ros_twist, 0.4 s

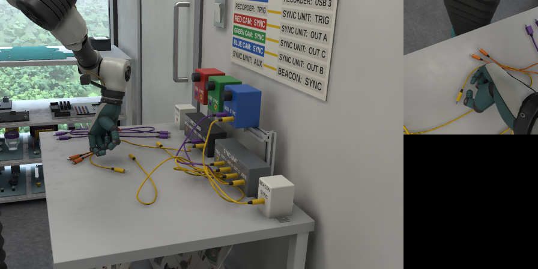R 143 -528 40, -34 -56 -75, 4 79 -61, 8, tips 18 31 106, 18 63 108, 6 44 74, -10 40 66, -22 39 60. Base. Camera -856 -1208 494, 88 36 -31, 39 -92 3

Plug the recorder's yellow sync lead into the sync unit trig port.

twist: {linear: {x: 0.024, y: 0.000, z: 0.008}, angular: {x: -0.31, y: -0.12, z: -1.21}}
gripper: {position: 0.008}
thumb: {thumb_x: 0.000, thumb_y: 0.000, thumb_z: 0.000}
index: {index_x: 0.000, index_y: 0.000, index_z: 0.000}
middle: {middle_x: 0.000, middle_y: 0.000, middle_z: 0.000}
ring: {ring_x: 0.000, ring_y: 0.000, ring_z: 0.000}
little: {little_x: 0.000, little_y: 0.000, little_z: 0.000}
cmd_vel: {linear: {x: 0.000, y: 0.000}, angular: {z: 0.000}}
